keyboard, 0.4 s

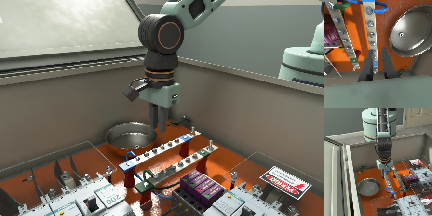R -3 270 481, -1 100 0, -77 0 64, 16. Camera 1005, 1 39 92, 100 -2 0

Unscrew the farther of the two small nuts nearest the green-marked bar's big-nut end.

> d44 f13 s38 e21 x1
